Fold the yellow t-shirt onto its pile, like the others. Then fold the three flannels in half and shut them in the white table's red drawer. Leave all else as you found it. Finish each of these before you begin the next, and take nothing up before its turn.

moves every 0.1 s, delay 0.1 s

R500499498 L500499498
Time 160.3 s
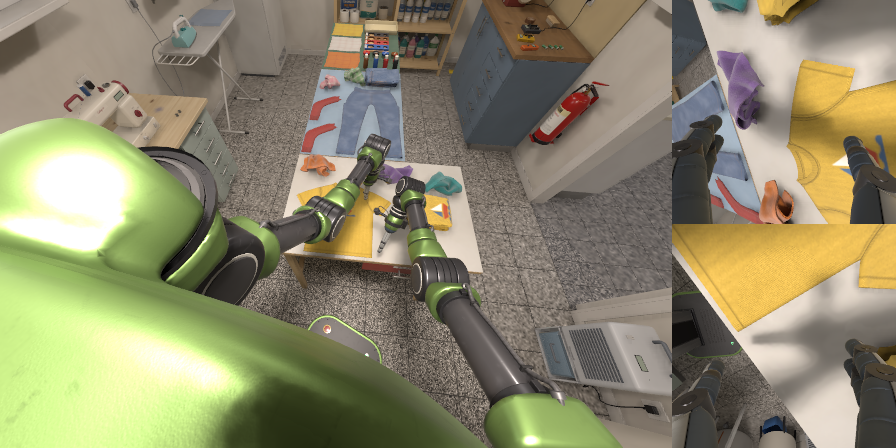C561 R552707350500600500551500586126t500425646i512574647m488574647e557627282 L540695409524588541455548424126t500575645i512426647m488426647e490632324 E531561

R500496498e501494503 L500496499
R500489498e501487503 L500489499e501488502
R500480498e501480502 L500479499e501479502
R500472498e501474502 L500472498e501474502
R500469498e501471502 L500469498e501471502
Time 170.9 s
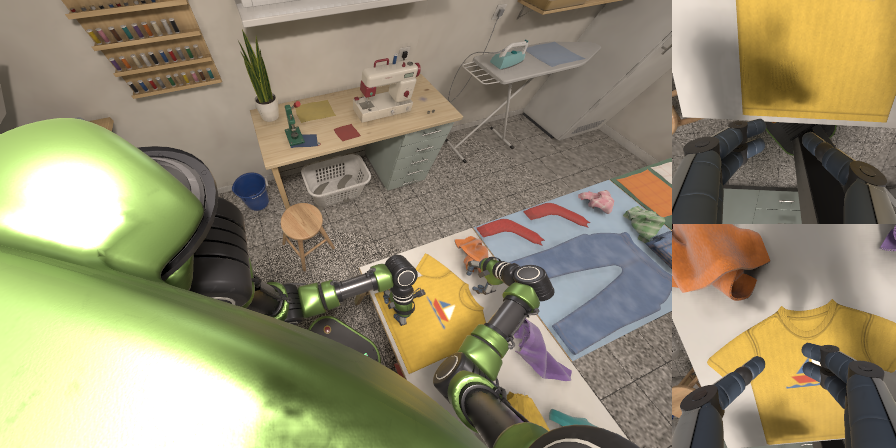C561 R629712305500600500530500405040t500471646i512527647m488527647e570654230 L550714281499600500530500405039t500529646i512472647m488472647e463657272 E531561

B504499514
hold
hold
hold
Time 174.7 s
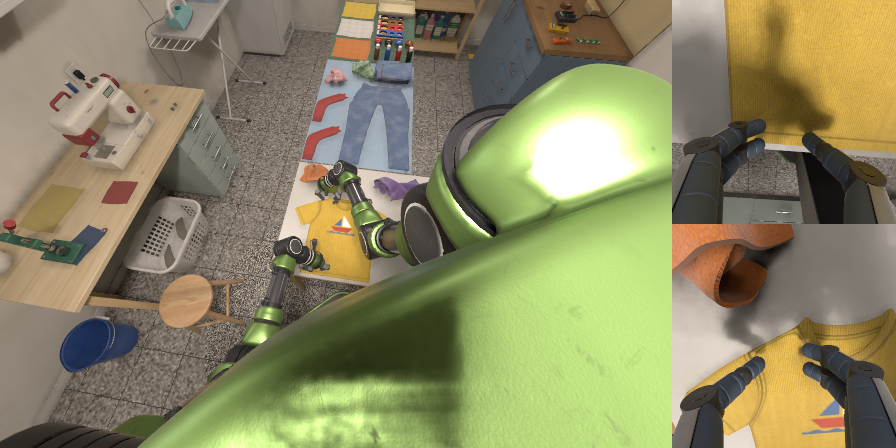C566 R491735384501600500599499485040t500471646i512527647m488527647e530651303 L478735302500600500599500485039t500529646i512472647m488472647e449655222 E466566

hold
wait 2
R500500499 L500501499
R500502499 L500502499
R500502499 L500503499
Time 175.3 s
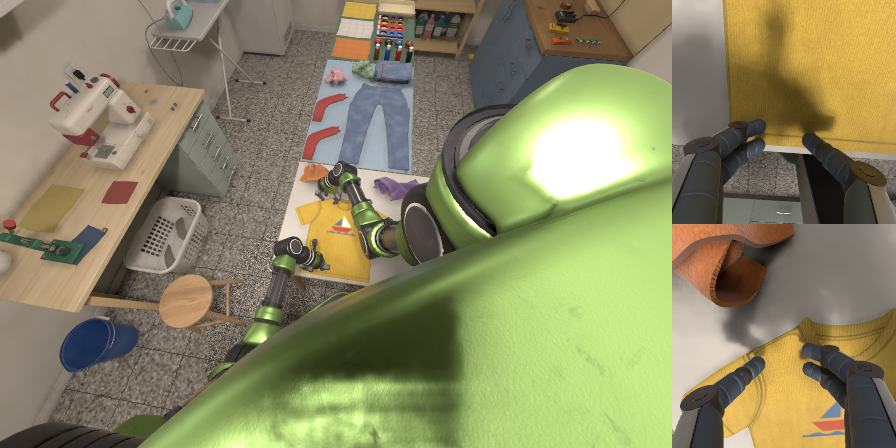C566 R491735384501600500599499485040t500471646i512527647m488527647e530651303 L478735302500600500599500485039t500529646i512472647m488472647e449655223 E466566

R500503499 L500503498
R500503499 L500503498
R500503499 L500503499
R500502499 L500503499
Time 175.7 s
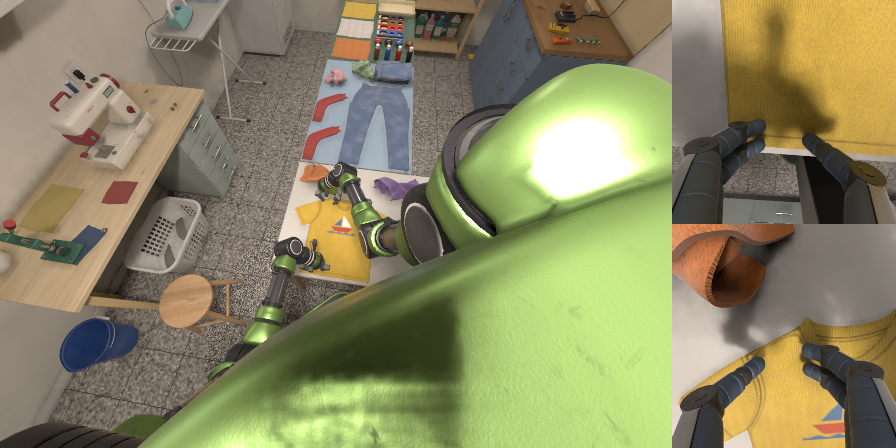C566 R491736384501600500599499485040t500471646i512527647m488527647e530650303 L478736302500600500599500485039t500529646i512472647m488472647e449655223 E466566

R500502499 L500503499
R500502499 L499503499
R500503499 L499503499
R500503499 L500503499
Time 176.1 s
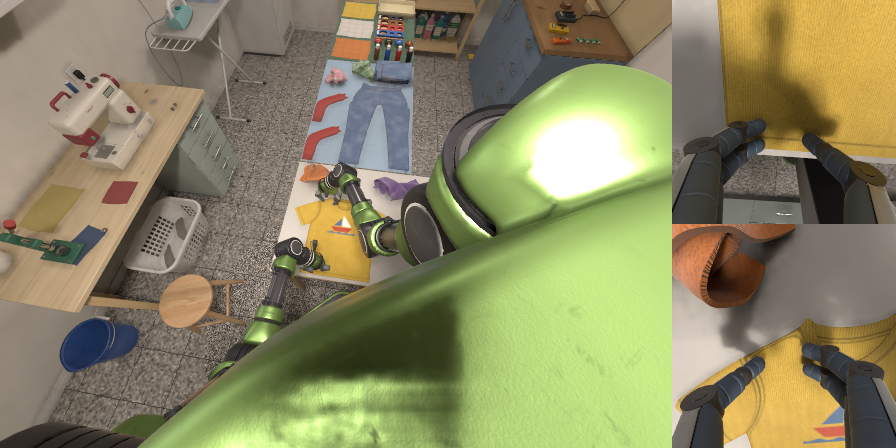C566 R491737384501600500599499485040t500471646i512527647m488527647e530650304 L478738302500600500599500485039t500529646i512472647m488472647e449655223 E466566

R500502499 L500503499
R500502499 L500503499
R500502499 L500503499
hold
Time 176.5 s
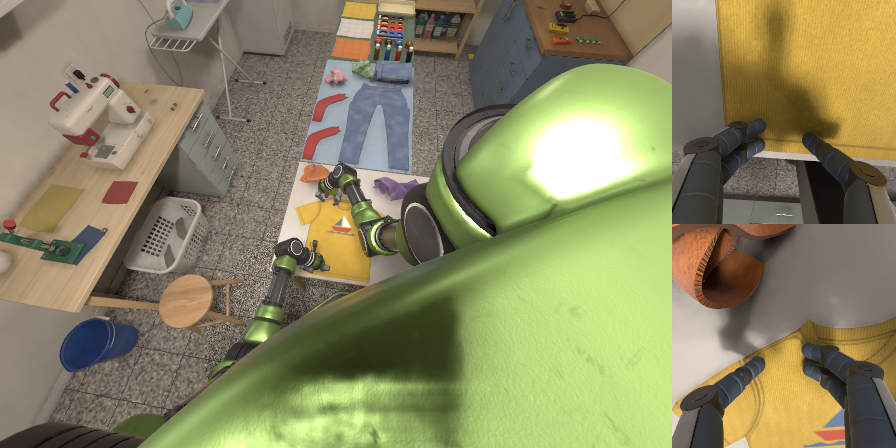C566 R491739385501600500599499485040t500471646i512527647m488527647e530650304 L478739302500600500599500485039t500529646i512472646m488472646e449655224 E466566

hold
R500501499 Lt500501500
Ri500501500m500501500
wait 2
Rt500505500i500495500m500495500 Lt500495500i500504500m500504500
R500502499 L500502498
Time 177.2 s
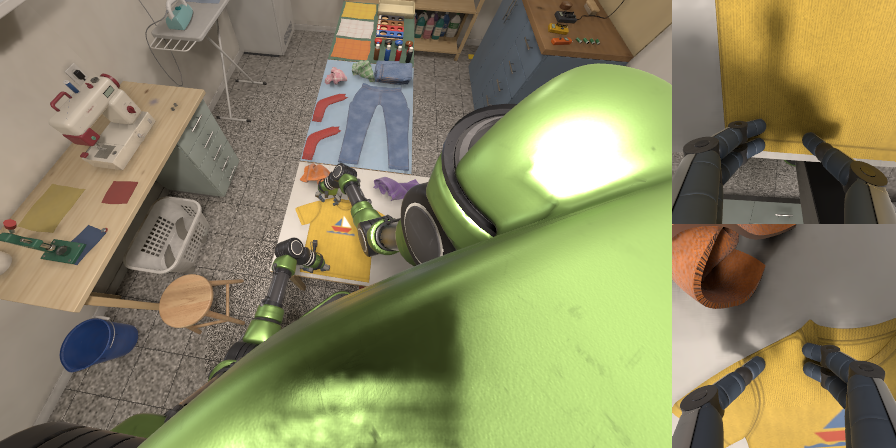C566 R491739385501600500599499485040t500471645i512528646m488528646e529650305 L478739303500600500599500485039t500529645i512472646m488472646e449655224 E466566

Rt500505500 L500503498i500504500m500504500
Rt500505500i500495500m500495500 Lt500495500i500504500m500504500
Rt500505500i500495500m500495500 Lt500495500i500504500m500504500
Rt500505500 Li500504500
